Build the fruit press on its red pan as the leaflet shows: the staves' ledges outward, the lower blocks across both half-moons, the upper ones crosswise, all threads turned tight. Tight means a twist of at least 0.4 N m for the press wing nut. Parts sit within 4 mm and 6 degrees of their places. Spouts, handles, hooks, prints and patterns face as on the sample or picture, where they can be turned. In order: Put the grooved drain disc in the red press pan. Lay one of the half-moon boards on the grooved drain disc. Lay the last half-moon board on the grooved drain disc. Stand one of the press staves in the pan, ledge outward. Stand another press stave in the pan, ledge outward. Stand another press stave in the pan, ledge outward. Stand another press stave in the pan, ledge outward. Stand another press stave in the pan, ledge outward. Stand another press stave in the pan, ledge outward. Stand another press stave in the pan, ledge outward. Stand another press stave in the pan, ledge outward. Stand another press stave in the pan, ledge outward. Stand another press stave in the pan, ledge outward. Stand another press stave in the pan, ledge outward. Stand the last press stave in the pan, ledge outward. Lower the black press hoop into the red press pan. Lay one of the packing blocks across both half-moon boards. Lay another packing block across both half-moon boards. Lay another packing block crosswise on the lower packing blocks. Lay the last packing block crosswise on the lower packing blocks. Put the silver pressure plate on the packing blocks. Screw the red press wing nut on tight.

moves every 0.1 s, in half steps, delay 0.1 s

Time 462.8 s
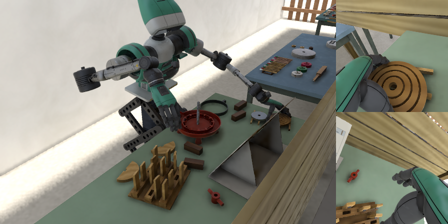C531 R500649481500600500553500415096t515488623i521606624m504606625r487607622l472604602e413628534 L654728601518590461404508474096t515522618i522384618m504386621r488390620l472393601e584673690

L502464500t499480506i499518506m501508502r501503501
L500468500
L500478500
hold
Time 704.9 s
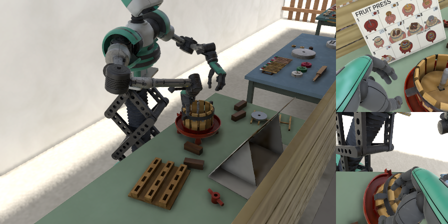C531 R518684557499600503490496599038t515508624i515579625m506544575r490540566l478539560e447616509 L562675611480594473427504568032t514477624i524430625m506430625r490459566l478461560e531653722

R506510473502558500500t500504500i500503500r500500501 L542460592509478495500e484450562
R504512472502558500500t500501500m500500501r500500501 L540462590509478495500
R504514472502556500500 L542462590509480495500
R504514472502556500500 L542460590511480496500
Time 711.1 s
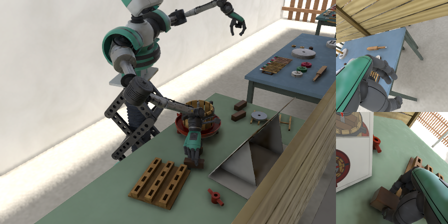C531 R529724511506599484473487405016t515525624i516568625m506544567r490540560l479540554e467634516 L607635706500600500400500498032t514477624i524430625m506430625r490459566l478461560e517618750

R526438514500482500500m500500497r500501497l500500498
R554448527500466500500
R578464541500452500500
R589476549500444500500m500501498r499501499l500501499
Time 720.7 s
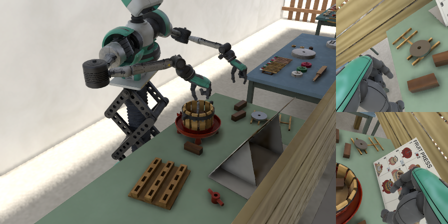C531 R536660543504600507599496509023t515520624i515573625m506543573r490540565l478540558e430612510 L607697657504599488418510556032t515486624i515420625m506457574r490460566l479461560e523647735

R496454402495542503500l500500501 L500576439494522497500
R496454402495542503500m500500501 L500566449496520497500
R496454402497540504500l500499501 L500548464496514497500
R496454402497540506500 L500530476498508500500
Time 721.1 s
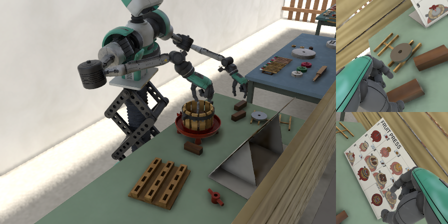C531 R535649519503600503597498476023t515520624i515573625m506543574r490540566l478540559e426612511 L607715643503599484429513569032t515486624i515421625m506457574r490460566l479461560e527656723

R496454402497540506500 L500514488498504500500
R495454406497540504500
R495460416497536504500
R496466426497530504500
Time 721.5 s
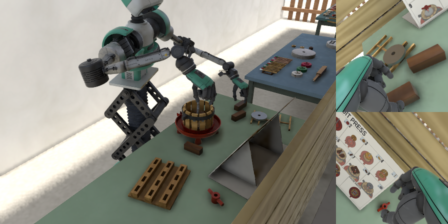C531 R534640499501600502586500449023t515520624i515573625m506543574r490540566l478539560e430610510 L606718641502598483431514571032t515486624i515421625m506457574r490460566l479461560e527657721

R498476447497522504500
R500482464498514502500
R501490482498508500500
hold
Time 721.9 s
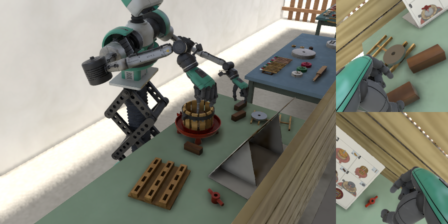C531 R533635489499600501578501438023t515520624i515573625m506543574r490540566l478539560e432608510 L606718641502598483431514571032t515486624i515421625m506457574r490460566l479461560e527657721

hold
hold
L498510502
L498520502502500500500
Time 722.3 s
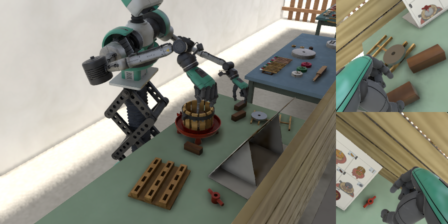C531 R533635489499600500578501437023t515520624i515573625m506543574r490540566l478539560e432608510 L606718641503598483431514571032t515486624i515421625m506457574r490460566l479461560e527658721

L496528501
L498528500
L498526502
L500520500
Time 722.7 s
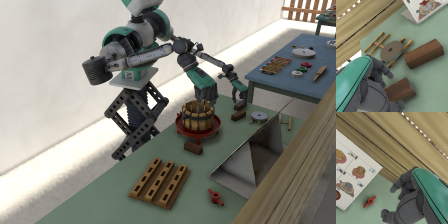C531 R533635489499600500578501437023t515520624i515573625m506543574r490540566l478539560e432608510 L606723641502599483431514571032t515486624i515421625m506457574r490460566l479461560e526659720

L500512500500500498500
hold
hold
hold
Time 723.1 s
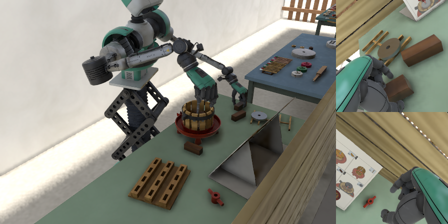C531 R533635489499600500578501437023t515520624i515573625m506543574r490540566l478539560e432608510 L606726641503599484431514571032t515486624i515421625m506457574r490460566l479461560e526660719

Lt500494500i500505500
Lt500488500i500511500
Lt500488500i500512500
Lt500490500i500512500
Lt501500500i500502500
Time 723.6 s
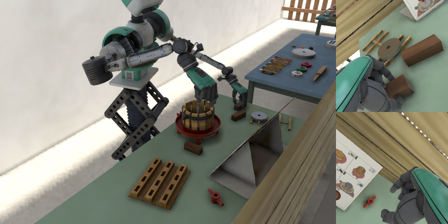C531 R533635489499600500578501437023t515520624i515573625m506543574r490540566l478539560e432608510 L606726641503599484431514571017t515476624i515430626m506457574r490460566l479461560e526660719

Lt501495498i501506498m500500498r500500498l500500498
Lt501490497i502510497m500500497r500500497l501500497
Lt501488497i502510497m500500497r500500497
Lt500487497i501511497m500500497r500500497l501499497
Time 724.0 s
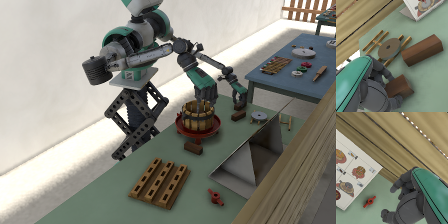C531 R533635489499600500578501437023t515520624i515573625m506543574r490540566l478539560e432608510 L606726641503599484431514571016t515476624i516432625m506457572r490460564l479461558e526660719

Lm500500497r500500497
L500492500m500500497r500500497l500500498
L500478500t501488498m500500497r500500497l500500498
L498458498
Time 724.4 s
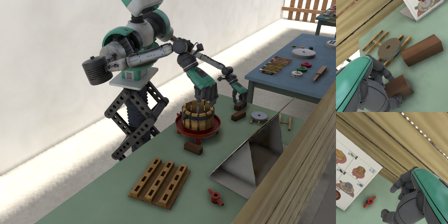C531 R533635489499600500578501437023t515520624i515573625m506543574r490540566l478539560e432608510 L606725641503599484431514571016t515475624i515432625m506456569r490460561l479460555e526659720

L493440493500504500500m500500497r500499497l500499498
L479432482500514500500
L459432467500526502500t502488497m500500497l500499498
L442436456500534502500m500499498r499499498
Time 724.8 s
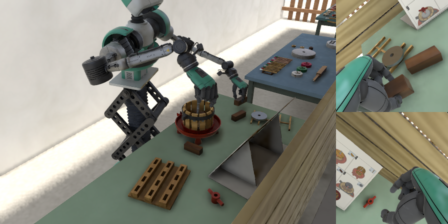C531 R533635489499600500578501437023t515520624i515573625m506543574r490540566l478539560e432608510 L603713639502599483436514576016t515475624i515432625m506456565r490459558l479459553e527656723

L434438447500540500500
L432440444500544500500
L430442442500544502500m500499499r500498499l500499499
L428440442500544502500
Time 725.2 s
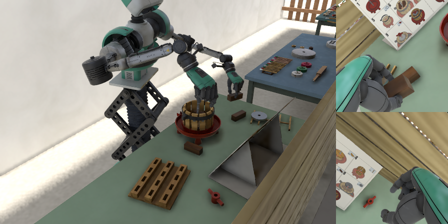C531 R533635489499600500578501437023t515520624i515573625m506543574r490540566l478539560e432608510 L589700628498599484460514591016t516475624i515432625m506455564r490458556l478459551e529653723

L428442442500544502500
L429442440500544502500
L429446440500544502500
L427448437500544502500
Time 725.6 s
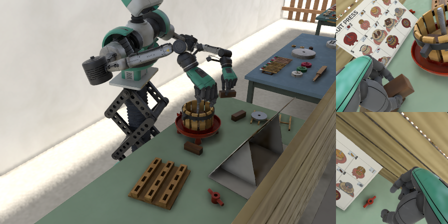C531 R533635489499600500578501437023t515520624i515573625m506543574r490540566l478539560e432608510 L574689616492599486489513599017t516475624i515432625m506455563r490457555l478458551e534653716

L425452437500544502500e529494448
L423456437500544500500e527492444
L423462437500544500500t500488497
L421464435500544500500
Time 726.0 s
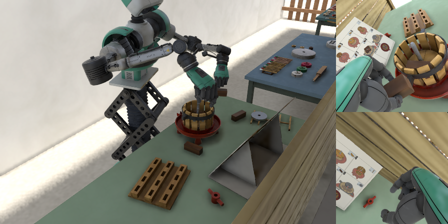C531 R533635489499600500578501437023t515520624i515573625m506543574r490540566l478539560e432608510 L558679603489599490521513597017t516475624i515432625m506455563r490457555l478458551e539652704

L421466435500544502500
L423470437500546502500
L427478439500550502500
L432490442500548500500
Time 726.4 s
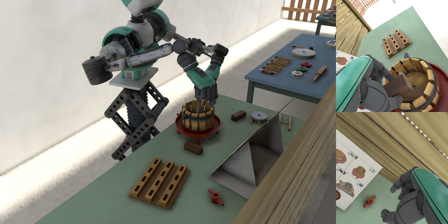C531 R533635489499600500578501437023t515520624i515573625m506543574r490540566l478539560e432608510 L542673590485599494551513585017t515475624i515432625m506455563r490457555l478458551e543651687

L438504447498542500500
L448512457498532500500
L462510472500520500500
L478504484500512500500
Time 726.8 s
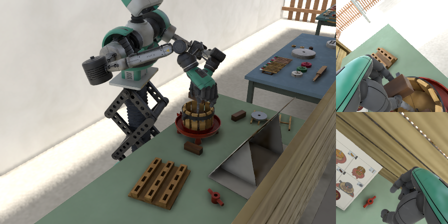C531 R533635488499600500578501437023t515520624i515573625m506543574r490540566l478539560e432608510 L530674580484599499573513568017t515475624i515432625m506455563r490457555l478458551e541650673

L491502494
R500500502
hold
hold
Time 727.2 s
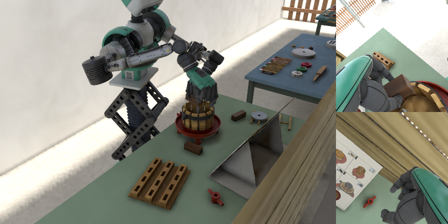C531 R533635489499600500578501437023t515520624i515573625m506543574r490540566l478539560e432608510 L528675579484599499575512565017t515475624i515432625m506455563r490457555l478458551e541650672

L502512502503500496500
L502526502503500494500
L502546502503500496500
L500560502
